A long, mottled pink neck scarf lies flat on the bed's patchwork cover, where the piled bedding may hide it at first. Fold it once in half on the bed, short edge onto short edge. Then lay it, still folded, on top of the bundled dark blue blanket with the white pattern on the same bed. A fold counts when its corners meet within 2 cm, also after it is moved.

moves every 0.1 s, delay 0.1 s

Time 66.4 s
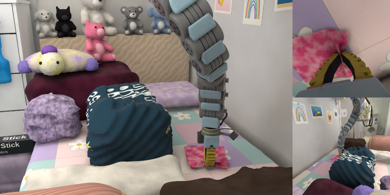C517 R553640494500600501494501400000e540532459

R500493502
R500485506
R501475510
R502468512
R501465513
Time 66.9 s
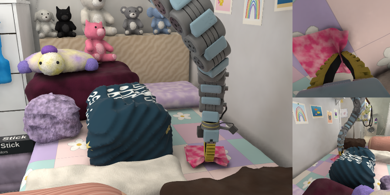C517 R553634496501600500494500400000e542527458

R500466512
R499472510e501481502
R500481507e494490500
R499490503e495495499
hold
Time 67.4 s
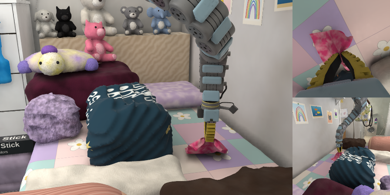C517 R553617503501600500494500400000e543516459

hold
hold
hold
hold
hold
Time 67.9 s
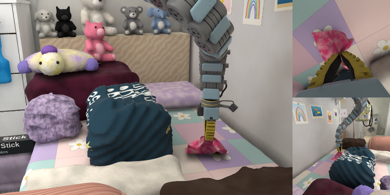C517 R553617502500600500494500400000e543516459

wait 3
R500499501
R500493505e497500502
R501485510e492499503
R501477516500500501500e489497505
R501470521e488497508
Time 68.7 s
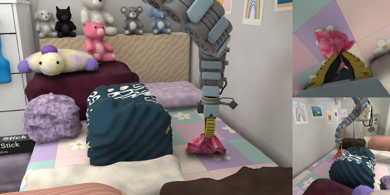C517 R554613504500600500494500400000e541515459

R502466524e486500510
R502465525e484505513
R506464528500499500500e488509519
R509463531500498500500e503503522
R510464534500497500500e519494524
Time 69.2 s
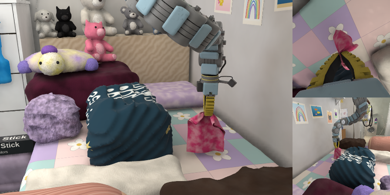C517 R555593518500600500495500400000e535515468

R511467536501497500500e526493527
R510469540501497501500e533489530
R508472542501496501500e538484533
R508474543501496500500e534485535
R505475544501496500500e531485539
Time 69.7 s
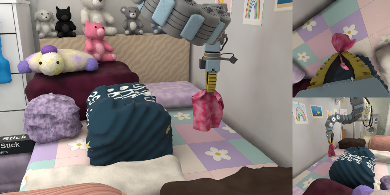C517 R560578537500600501500501400000e548510480

R503475545501496500500e528485541
R504475545501496500500e523487542
R502476544501497501500e522484542
R502476544501497501500e518484542
R503476544501496500500e513486543
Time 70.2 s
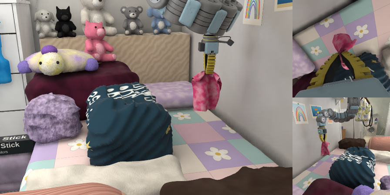C517 R562564561499600503507503400000e563502502

R501476544501496500500e510486544
R499476544501497500500e506487543
R500476544501497499500e503486543
R498477544501496499500e502481542
R499476544501496500500e501480541
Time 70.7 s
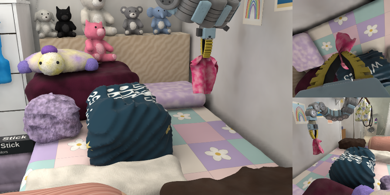C517 R562551585499600504514504401000e568494527

R498477541502497500500e498483539
R499478539502497500500
R498483531501497499500
R499487523
R499493513500499500500
